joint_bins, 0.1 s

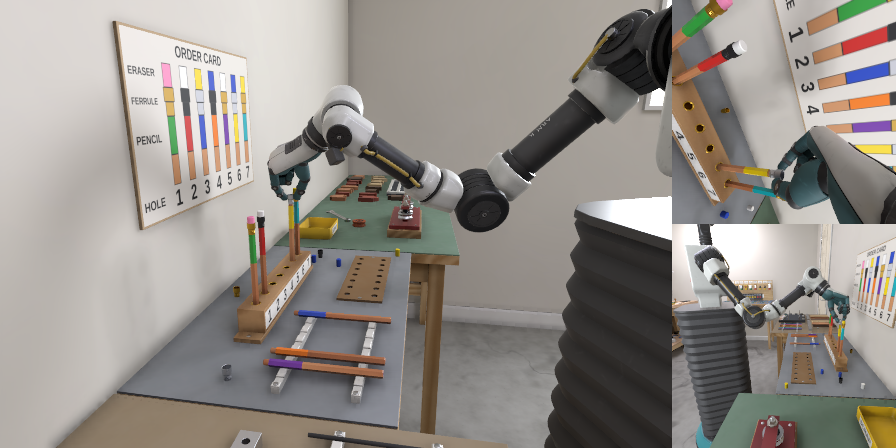R joints 28 26 95 -5 -86 -10, 524 -486 1077, -7 -53 -84, 99 -13 0, 3, tips 15 33 125, 16 59 125, 6 44 71, -10 40 63, -21 39 57. Torso joints 439. Base. Camera 612 414 1254, -20 -95 -26, -98 21 -1

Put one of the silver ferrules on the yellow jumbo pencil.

127 128 128 128 128 128 2 127 126 129 128 129 128 128 128 128 128 128 128 128 128 128 128 128 128 128
